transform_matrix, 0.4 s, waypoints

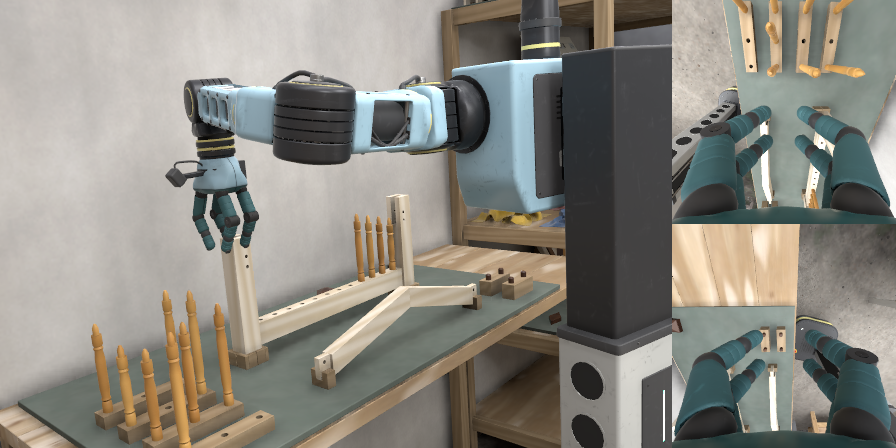R 372 -370 313, 0 0 -100, -97 -26 0, 43, tips 19 -30 131, 19 30 131, -19 30 131, -19 -30 131. L 266 494 291, 0 -1 -100, 97 25 0, 26, tips 19 21 131, 19 -21 131, -19 -20 131, -19 21 131. Base. Camera -686 858 485, 84 -50 -18, -52 -85 -8
right matrix: 0.256 -0.967 -0.001 0.372 -0.967 -0.256 -0.001 -0.370 0.001 0.001 -1.000 0.313; gripper: 0.043; thumb: 0.019 -0.030 0.131; index: 0.019 0.030 0.131; middle: -0.019 0.030 0.131; ring: -0.019 -0.030 0.131
left matrix: -0.255 0.967 0.005 0.266 0.967 0.255 -0.008 0.494 -0.009 0.003 -1.000 0.291; gripper: 0.026; thumb: 0.019 0.021 0.131; index: 0.019 -0.021 0.131; middle: -0.019 -0.020 0.131; ring: -0.019 0.021 0.131
base: 0.000 0.000 0.000

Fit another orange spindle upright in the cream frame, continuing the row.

right matrix: 0.256 -0.967 -0.005 0.372 -0.967 -0.256 0.003 -0.371 -0.004 0.004 -1.000 0.312; gripper: 0.044
left matrix: -0.255 0.967 0.000 0.228 0.967 0.255 0.003 0.553 0.003 0.001 -1.000 0.233; gripper: 0.027; thumb: 0.019 0.022 0.131; index: 0.019 -0.022 0.131; middle: -0.019 -0.021 0.131
